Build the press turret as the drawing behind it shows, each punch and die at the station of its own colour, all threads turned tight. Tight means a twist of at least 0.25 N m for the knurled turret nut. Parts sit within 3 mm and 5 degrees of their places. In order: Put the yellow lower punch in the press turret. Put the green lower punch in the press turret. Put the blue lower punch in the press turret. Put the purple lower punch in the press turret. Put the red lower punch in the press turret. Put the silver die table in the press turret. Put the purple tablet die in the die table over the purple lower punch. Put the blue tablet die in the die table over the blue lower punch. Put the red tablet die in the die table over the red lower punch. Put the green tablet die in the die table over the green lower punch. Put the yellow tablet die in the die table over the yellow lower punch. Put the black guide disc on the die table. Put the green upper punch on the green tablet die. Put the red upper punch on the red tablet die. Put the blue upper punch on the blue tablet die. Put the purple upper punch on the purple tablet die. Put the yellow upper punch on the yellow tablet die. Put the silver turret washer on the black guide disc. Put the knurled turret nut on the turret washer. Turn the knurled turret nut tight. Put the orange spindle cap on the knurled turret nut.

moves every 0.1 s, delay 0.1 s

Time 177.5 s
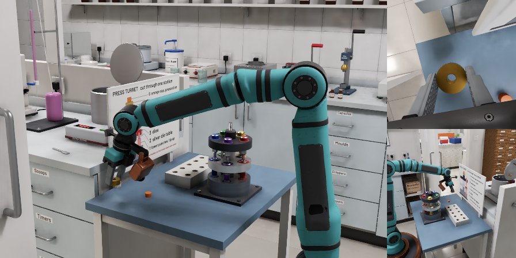C514 R438636620473595518556501583041

R561464474500512500500
R565466483500513500500
R567465493500513500500
R568462504500513499500
R568461511500514499500
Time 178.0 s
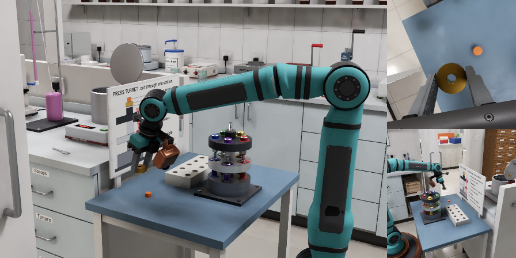C514 R460623613476594522568501573041

R566460516500514499500
R565459519500514500500
R564458522500514500500
R563458524500514500500
R563458526500513500500
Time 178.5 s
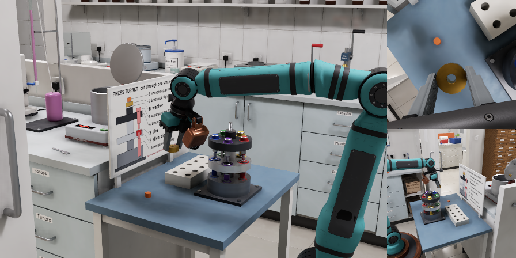C514 R489605620481595526582501557041

R562459527500512499500
R562460528501509499500
R563461528501506499500
R563462528
R563466528
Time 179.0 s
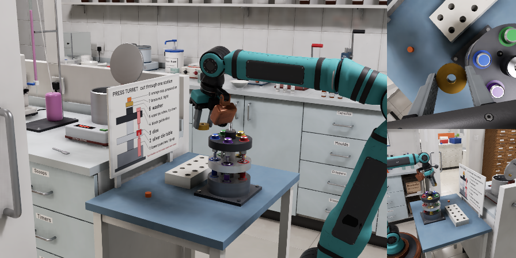C514 R511591630484595528588501548041

R558475526
R550486522
R535499515
R520509509
R509510504
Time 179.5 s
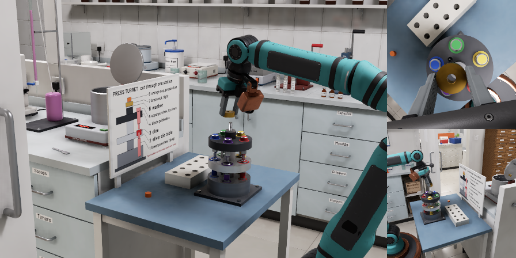C514 R531585639484595528588501547041

hold
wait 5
R500499500
hold
hold
R500504499
